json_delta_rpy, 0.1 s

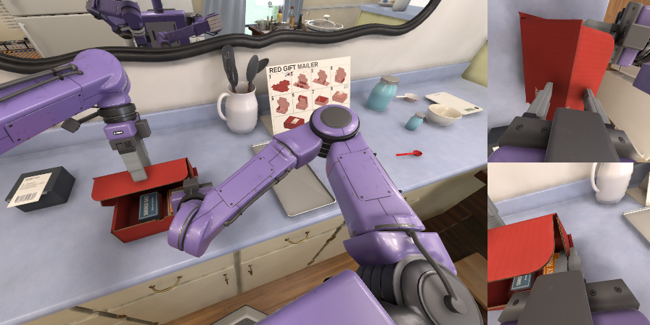R 476 -41 132, 88 -13 -46, -15 -99 -2, 6. L 511 67 206, -33 4 -94, -94 11 33, 62. Base. Camera 123 -34 554, 63 -29 -72, -42 -91 0

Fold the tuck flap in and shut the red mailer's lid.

{"right": {"grip": 0.00}}
